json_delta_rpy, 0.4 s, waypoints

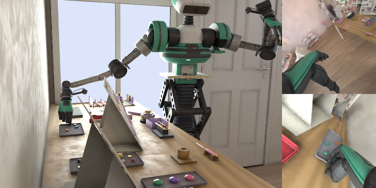R 183 -723 1, 0 1 -100, 100 3 0, 0, tips 17 37 106, 19 52 108, 6 45 63, -10 42 56, -22 42 51. L 434 275 439, 0 0 -100, -100 0 0, 96, tips 15 12 123, 21 -106 124, 4 -106 125, -13 -107 122, -28 -104 102. Base. Camera 1620 -643 391, -97 21 -15, 21 98 1

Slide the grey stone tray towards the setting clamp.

{"right": {"position": {"x": 46.4, "y": 5.5, "z": -0.3}, "rotation": {"roll": 0.0, "pitch": -0.1, "yaw": 0.0}, "thumb": {"thumb_x": 1.1, "thumb_y": 4.4, "thumb_z": -2.3}, "index": {"index_x": 1.0, "index_y": -5.6, "index_z": -3.4}, "middle": {"middle_x": 0.0, "middle_y": -0.2, "middle_z": 0.2}, "ring": {"ring_x": -0.9, "ring_y": -0.2, "ring_z": -0.3}, "little": {"little_x": 0.3, "little_y": 0.0, "little_z": -0.1}}, "left": {"position": {"x": 0.1, "y": -0.3, "z": 0.0}}, "base": {"forward": 0.0, "left": -0.1, "turn_left": 0.0}}
